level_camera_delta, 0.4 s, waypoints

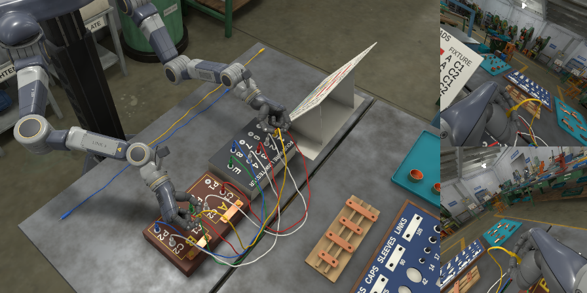R -53 859 441, 87 46 -16, -18 0 -98, 0, tips 18 36 106, 18 57 108, 6 45 62, -10 44 55, -22 43 50. L 168 835 708, 7 45 -89, -100 -1 -8, 1, tips 18 -36 106, 19 -57 108, 6 -46 61, -10 -44 55, -22 -42 50. Base. Camera 1058, 0 78 62, 100 1 0

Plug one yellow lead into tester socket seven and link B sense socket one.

R451557577500500501500t502513493i503486491m500499501r499500500l501499501 L432554557502500500499t501487494i502513491m500501502r500500500l500500500 B500500500
